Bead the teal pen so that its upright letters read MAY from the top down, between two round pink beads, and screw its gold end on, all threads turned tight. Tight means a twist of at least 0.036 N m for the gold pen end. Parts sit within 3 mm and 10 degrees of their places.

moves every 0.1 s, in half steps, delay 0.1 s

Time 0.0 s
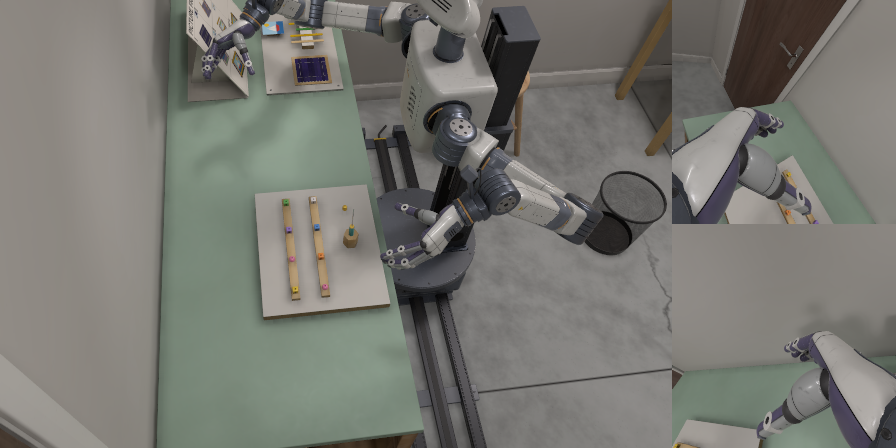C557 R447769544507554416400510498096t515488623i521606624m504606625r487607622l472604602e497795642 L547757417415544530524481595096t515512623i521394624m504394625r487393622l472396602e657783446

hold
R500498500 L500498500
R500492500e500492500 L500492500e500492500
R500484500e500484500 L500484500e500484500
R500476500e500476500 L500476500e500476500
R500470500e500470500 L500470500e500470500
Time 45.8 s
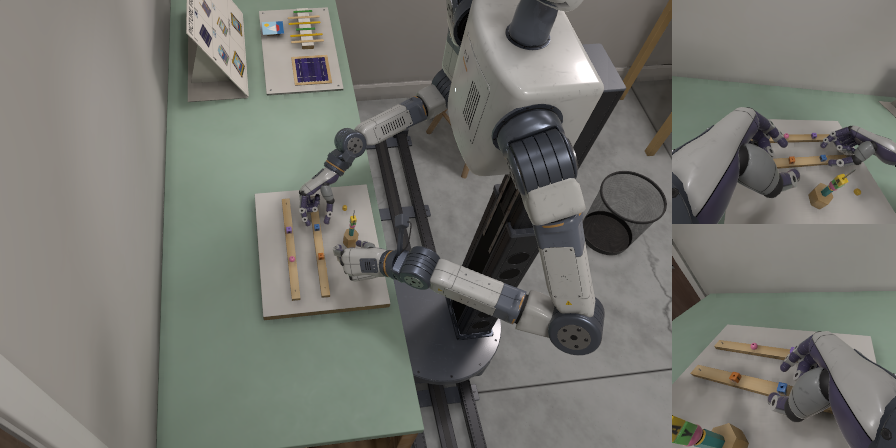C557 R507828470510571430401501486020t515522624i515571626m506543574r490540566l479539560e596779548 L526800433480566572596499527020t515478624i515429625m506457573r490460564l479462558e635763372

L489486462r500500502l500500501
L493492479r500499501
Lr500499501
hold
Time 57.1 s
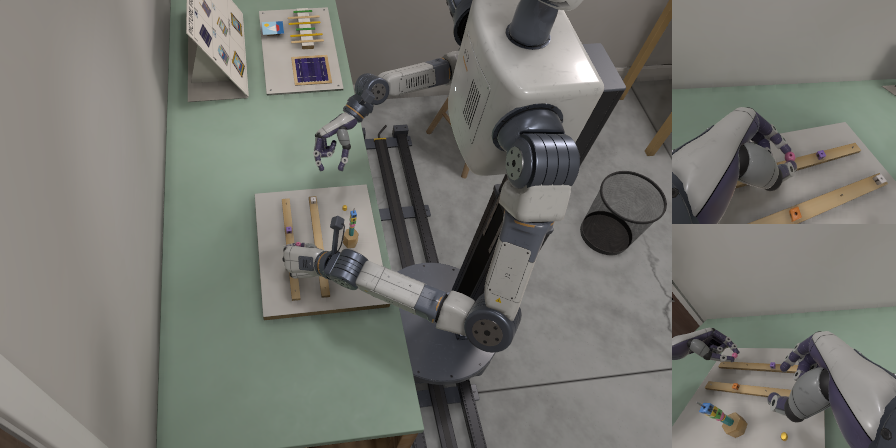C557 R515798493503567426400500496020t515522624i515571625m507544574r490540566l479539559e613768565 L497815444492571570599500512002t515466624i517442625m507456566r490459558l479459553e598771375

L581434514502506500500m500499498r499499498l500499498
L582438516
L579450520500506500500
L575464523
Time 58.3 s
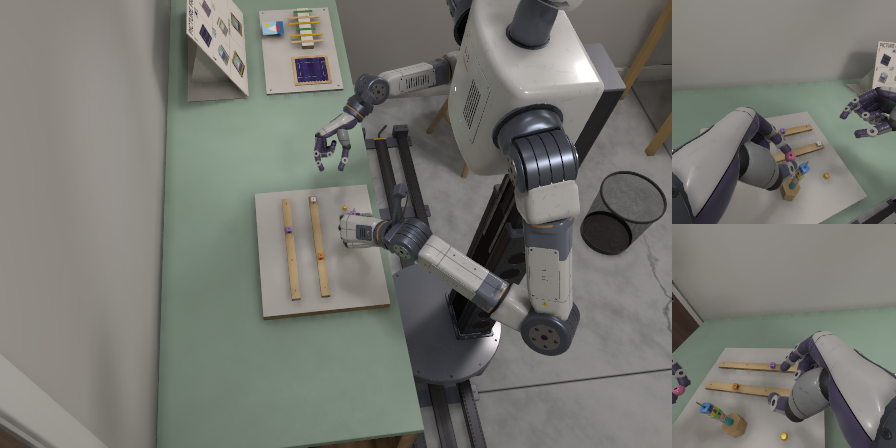C557 R515798493503567426400500496020t515522624i515571625m507544574r490540566l479539559e613768565 L529796452495570571600500507003t516466624i517442625m507455563r490457556l478458551e624768373

L502500510
L503500512e497506505
L501500512e496506507
L501500512e498506509
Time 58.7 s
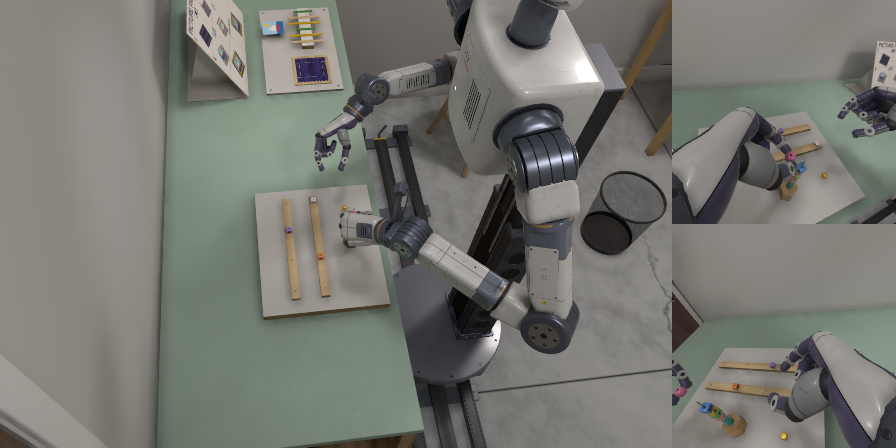C557 R515798493503567426400500496020t515522624i515571625m507544574r490540566l479539559e613768565 L529796454495570571600500507003t516466624i517442625m507455563r490457556l478458551e624769374

L501500512
L501500512
L501500512
L501500512
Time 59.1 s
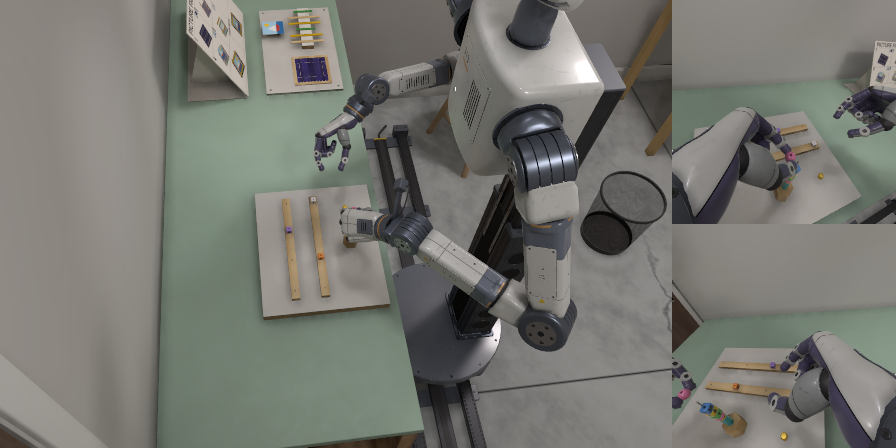C557 R515798493503567426400500496020t515522624i515571625m507544574r490540566l479539559e613769565 L529796456495570571600500507003t516466624i517442625m507455563r490457556l478458551e624770376

L503502512
L503502512
L503500512
L502500508
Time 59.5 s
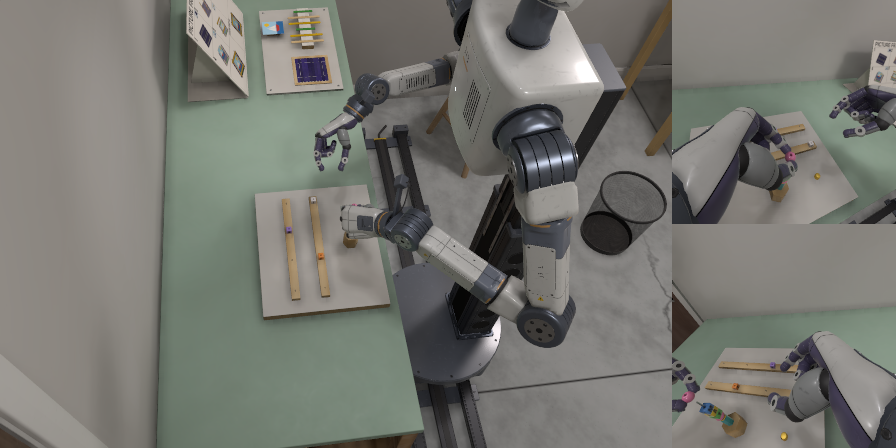C557 R515798493503567426400500496020t515522624i515571625m507544574r490540566l479539559e613769565 L529796459495570571600500507003t516466624i517442625m507455563r490457556l478458551e624771378

L501504504
L500508500
L500510500
L500510500
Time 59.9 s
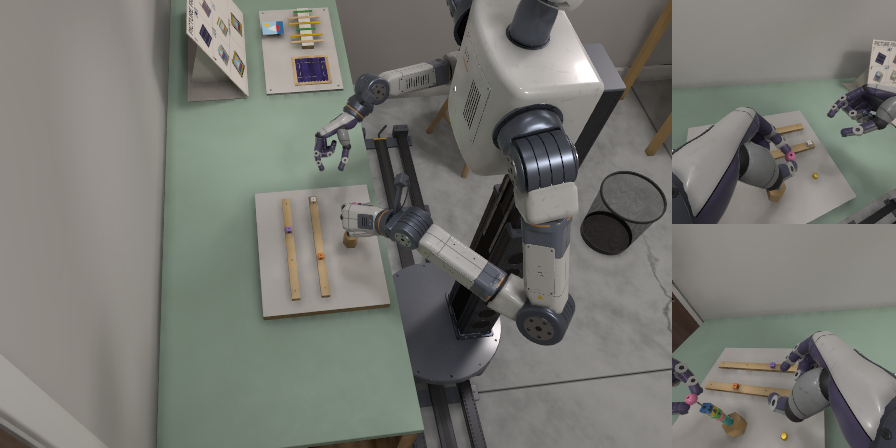C557 R515798493503567426400500496020t515522624i515571625m507544574r490540566l479539559e613769565 L530797460495570571600500507003t516466624i517442625m507455563r490457556l478458551e624772380

L500512500
L500512500
L500512498
L499512496
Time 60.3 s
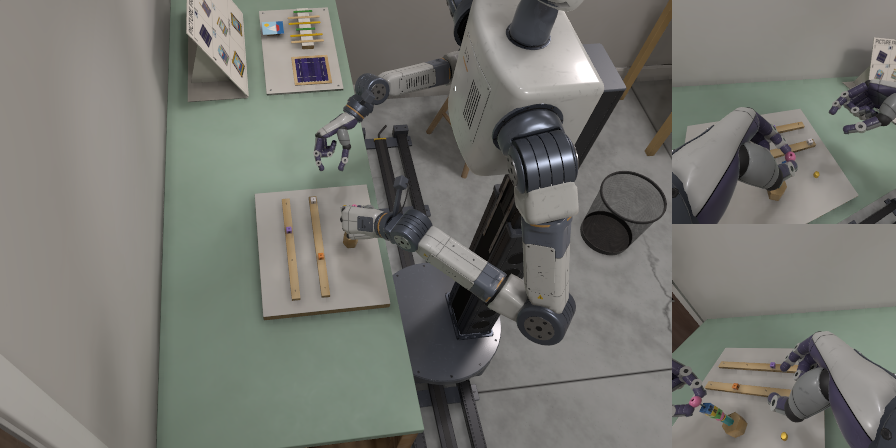C557 R515798493503567426400500496020t515522624i515571625m507544574r490540566l479539559e613769565 L530799460495570571600500507003t516466624i517442625m507455563r490457556l478458551e624772380

L501510496
L501510496
L501510496
L500506498
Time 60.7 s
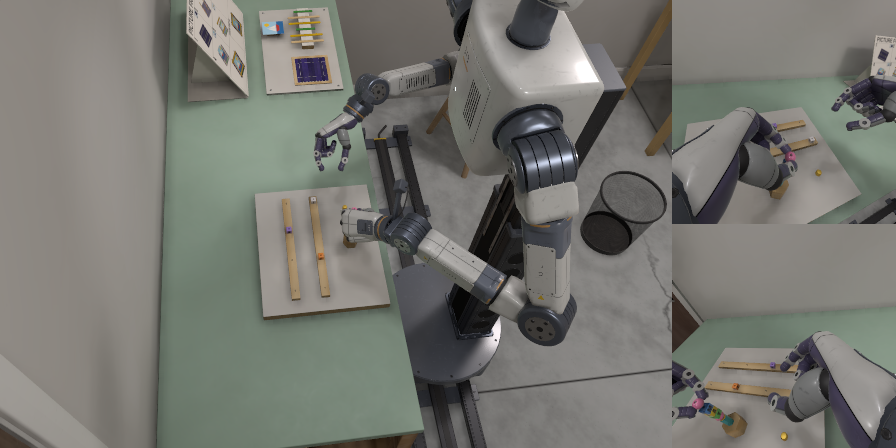C557 R515798493503567426400500496020t515522624i515571625m507544574r490540566l479539559e613769565 L530801459495570571600500507003t516466624i517442625m507455563r490457556l478458551e625771379

hold
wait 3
Rt500498501i500503501m500500503
Rt499489502i500513502m499502518
Rt500478502i503522502m498521541
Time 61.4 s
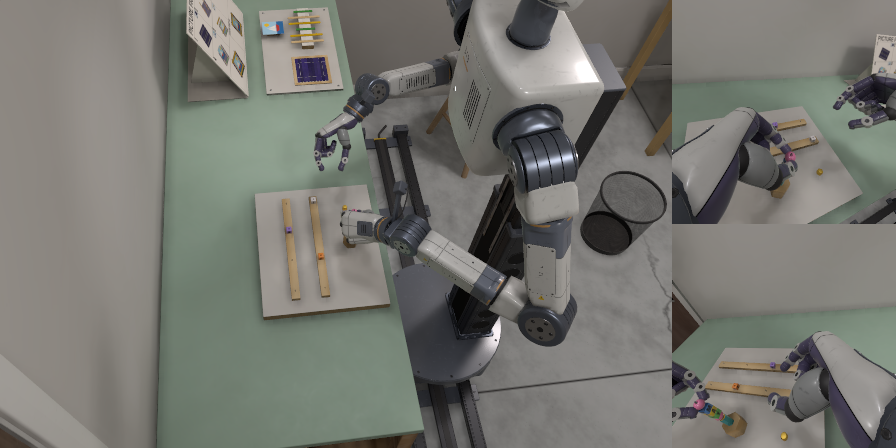C557 R515798493503567426400500496021t515522624i515572626m507544574r490540566l479539559e613769565 L530802459495570571600500507003t516466624i517442625m507455563r490457556l478458551e625771379

Rt500472499i507528498m498547546 Lt503484494
Rt500476497i506519497m500555533
Rt500485497i506512497m502537513
Rm502522501
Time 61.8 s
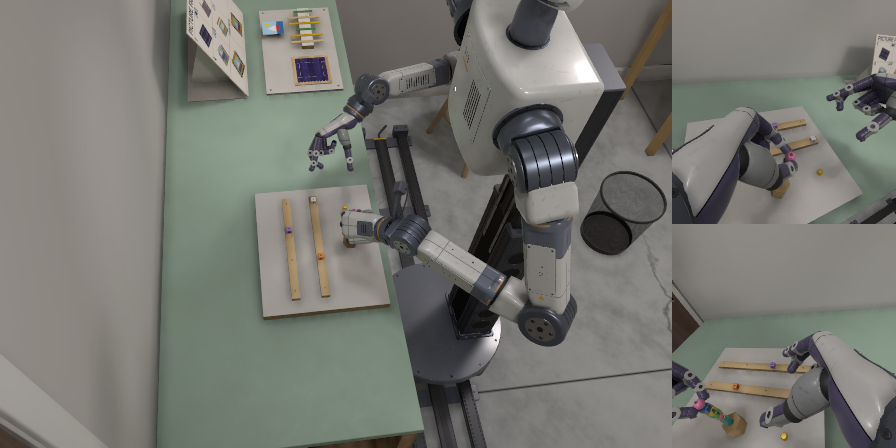C557 R515798493503567426400500496081t515495625i521598627m504583624r490540566l479539559e613769565 L530802459495570571600500507003t517466624i517442625m507455563r490457556l478458551e625771379

Rm501510499
Rt500506501i500498500m500498499 Lt501486496i501514495
R502502500502494501500t500516502i500488501m500489500 Lt500494498i500506498
R502506500503486505500t500515501i500487501 L500502500t500501500i500499500
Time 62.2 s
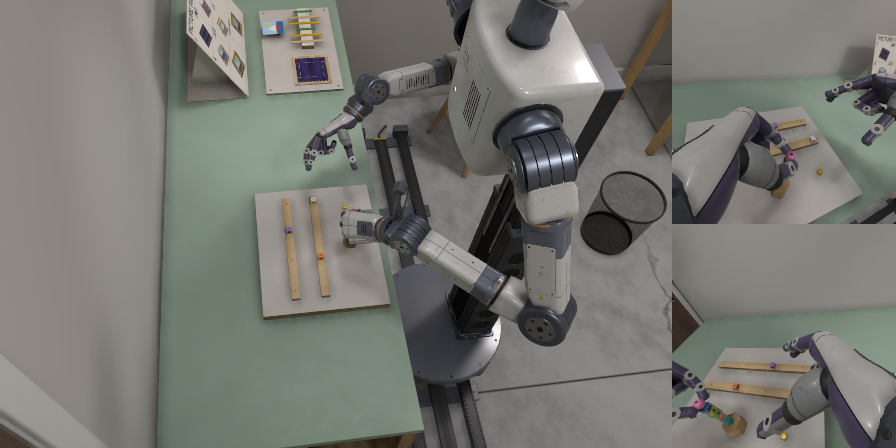C557 R515798493503567426400500496096t515489623i524605625m506604625r490540566l479539559e613769565 L530802459495570571600500507003t517466624i516442625m507455563r490457556l478458551e625771379

R503510497507478511500t500512500i500488500m500488500 L500502498t500503500i500497500
R503512497507472513500t500509500i500489500m500489500 L500500492t500505500i500496500
R505512495508468515500t500512500i500489500m500488500 L502492473t499511500i500489500m500501504r500500503l500502503
R505514497508468515500t500512500i500489500m500488500 L503486452t499509500r500501504
